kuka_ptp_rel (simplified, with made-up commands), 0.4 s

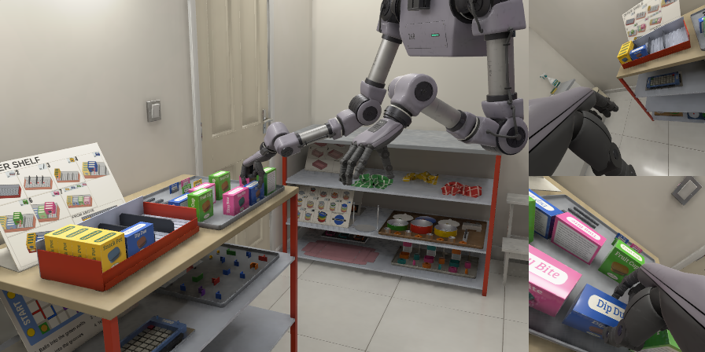R joints 8 12 64 -20 -49 58, 488 -447 68, 0 0 -100, 68 -74 0, 23, tips 14 20 124, 23 72 126, 5 44 71, -11 40 63, -27 38 57. L joints -13 3 133 2 -82 2, 380 280 268, 0 0 -100, -100 0 0, 96, tips 15 12 123, 26 -105 124, 5 -106 125, -16 -106 122, -40 -102 103. Torso joints 737. Base. Camera 890 1313 558, -24 -94 -25, -97 25 -1

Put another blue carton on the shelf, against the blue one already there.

R: PTP_REL {A1 -2.12, A2 1.30, A3 12.16, A4 3.30, A5 -9.82, A6 -3.93}
R: GRIP(8.0)
R: SET_thumb({thumb_x 0.1, thumb_y -0.1, thumb_z 0.6})
R: SET_index({index_x 0.7, index_y 0.0, index_z -0.1})
R: SET_middle({middle_x 0.0, middle_y 0.1, middle_z -4.9})
R: SET_ring({ring_x -0.1, ring_y 0.1, ring_z -4.3})
R: SET_little({little_x -0.1, little_y 0.0, little_z -1.6})
L: PTP_REL {A1 0.02, A2 -0.05, A3 -0.02, A4 -0.02, A5 0.01, A6 -0.03}
